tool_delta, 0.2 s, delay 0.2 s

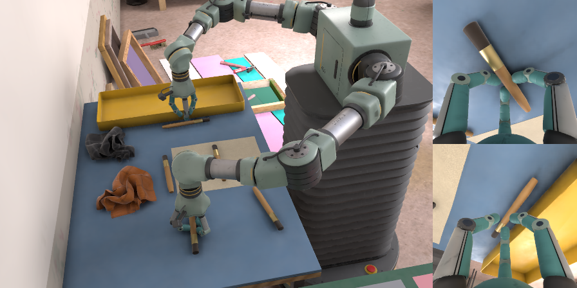R -162 900 1320, 0 100 0, -23 0 97, 21, tips 0 -19 147, 16 9 147, -16 10 147. L -110 961 827, 0 100 0, -99 0 -11, 19, tips 0 22 133, 13 -8 132, -14 -8 132. Base. Camera 961, -3 62 78, 100 5 0

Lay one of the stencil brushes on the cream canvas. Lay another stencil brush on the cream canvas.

R500500500500500500501t500500501i500500500m500500500 L500500486500500500485t500496499i498502498m503502498 B500500500
